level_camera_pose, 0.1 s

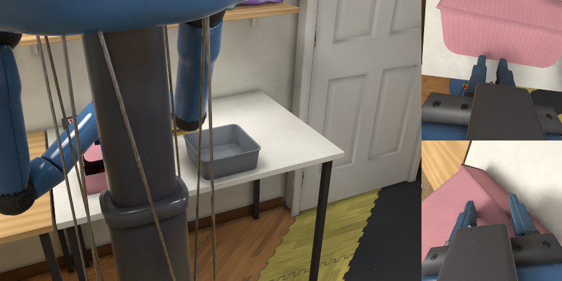R -358 710 1328, -72 65 -26, 25 59 76, 54. L -325 628 1114, -17 87 47, 94 0 35, 20. Base. Camera 1584, -1 48 88, 100 3 0
R411678582428565474525559576054 L419657529483587547594500535020 B500500500

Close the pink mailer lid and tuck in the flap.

R411678582428565474525559577053 L424659532484589543594500535020
